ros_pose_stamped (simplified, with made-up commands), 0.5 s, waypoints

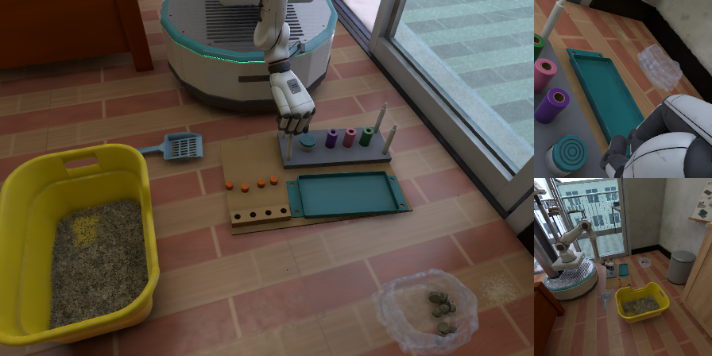R 508 75 114, 7 -11 -99, 87 50 1, 0, tips 50 92 145, 29 59 90, 8 57 94, -15 53 84, -32 54 78. Base. Camera 1289 -137 895, -61 11 -78, 13 99 4
pose: {position: {x: 0.5075, y: 0.0750, z: 0.1137}, orientation: {x: 0.501, y: 0.863, z: -0.030, w: 0.058}}
gripper: {position: 0.0000}
thumb: {thumb_x: 0.0497, thumb_y: 0.0921, thumb_z: 0.1450}
index: {index_x: 0.0290, index_y: 0.0593, index_z: 0.0902}
middle: {middle_x: 0.0078, middle_y: 0.0568, middle_z: 0.0935}
ring: {ring_x: -0.0150, ring_y: 0.0533, ring_z: 0.0844}
little: {little_x: -0.0316, little_y: 0.0537, little_z: 0.0777}
base: {forward: 0.0000, left: 0.0000, turn_left: 0.000}

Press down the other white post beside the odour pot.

pose: {position: {x: 0.4935, y: 0.0694, z: 0.1566}, orientation: {x: 0.395, y: 0.917, z: -0.023, w: 0.054}}
thumb: {thumb_x: 0.0491, thumb_y: 0.0924, thumb_z: 0.1448}
index: {index_x: 0.0291, index_y: 0.0593, index_z: 0.0901}
middle: {middle_x: 0.0078, middle_y: 0.0568, middle_z: 0.0904}
ring: {ring_x: -0.0140, ring_y: 0.0533, ring_z: 0.0834}
little: {little_x: -0.0313, little_y: 0.0537, little_z: 0.0776}
base: {forward: 0.0001, left: 0.0001, turn_left: 0.000}
